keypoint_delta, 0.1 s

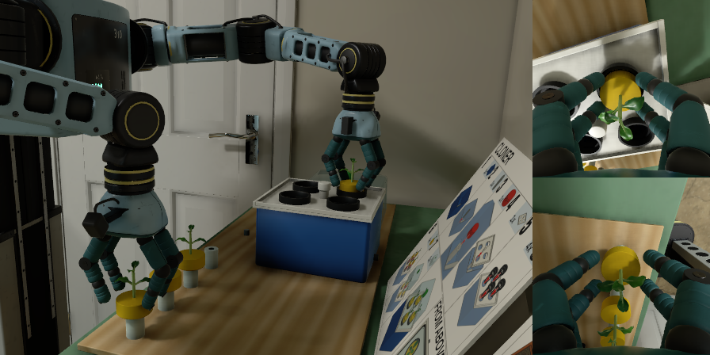R -164 285 574, -1 100 0, -98 -1 21, 44, tips 19 -29 131, 19 30 131, -19 30 131, -19 -30 131. L 171 206 897, 0 100 0, 81 0 -59, 31, tips 19 22 131, 19 -25 131, -19 -26 132, -19 24 131. Base. Camera 1219, 1 22 97, 100 -3 0

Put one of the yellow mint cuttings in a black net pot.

R498507500494500503511501499t500505500i500495500m500495500r500505500 L500473502519499486482499514t500511500i500489500m500490500r500510500 B500500500
